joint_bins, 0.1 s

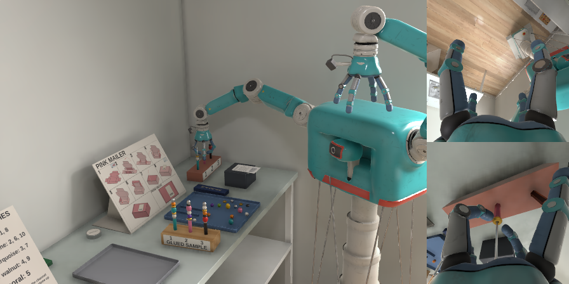R joints 26 105 -71 57 -49 64 -16, 223 -800 919, 0 0 -100, -85 53 1, 23, tips 0 -18 111, 95 0 110, 0 18 111, -90 0 114. L joints 150 61 -115 64 -42 115 -46, 401 290 1399, 1 0 -100, 25 -97 1, 126, tips 0 73 123, 73 0 123, 0 -73 123, -73 0 123. Torso joints 462. Base. Camera 1399 1105 1713, -52 -80 -31, -83 55 -4

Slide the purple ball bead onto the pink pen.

128 129 128 128 128 129 128 48 128 128 128 128 128 128 128 128 128 128 128 128 128 128 128 128 128 128 128 255 128 128 128 128 128 128 128 128 128 128 128 128 128 128 128 128
